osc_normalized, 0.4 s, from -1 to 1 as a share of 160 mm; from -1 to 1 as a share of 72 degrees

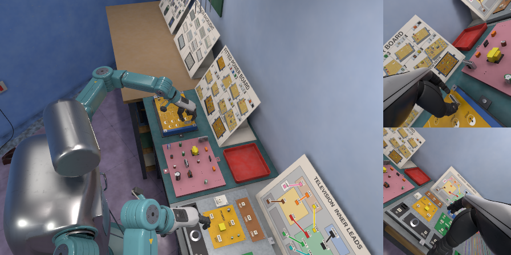R 403 -252 1120, 0 0 -100, 100 0 0, 96, tips 15 -12 123, 21 106 124, 4 106 125. L 580 326 911, 2 -1 -100, -97 24 -2, 15, tips 15 -25 124, 15 -68 126, 6 -43 74. Base. Camera 318 -536 1916, 20 61 -76, 96 -28 3

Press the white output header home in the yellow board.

[0.000, 0.000, 0.000, 0.000, 0.000, 0.000, -1.00, 0.000, 0.000, 0.000, 0.000, 0.000, 0.000, 0.000, 0.000, 0.000, 0.000, 0.000, -0.002, 0.000, -0.005, -0.428, 0.87, 0.001, -0.033, 0.000, 0.009, 0.053, 0.002, 0.000, 0.000, 0.000, 0.000, 0.000, 0.000]
